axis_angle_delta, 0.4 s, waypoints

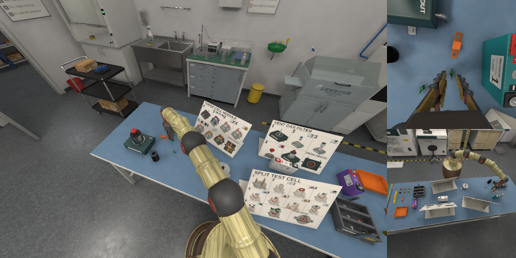R 668 542 63, 0 -1 -100, 100 1 0, 27. Base. Camera 58 219 917, 64 14 -75, 22 -97 1

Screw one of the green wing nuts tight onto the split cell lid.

position: 0.0 0.1 -3.2; rotation: 0.36 -0.39 -0.85 0.8
base: 0.0 0.0 0.0
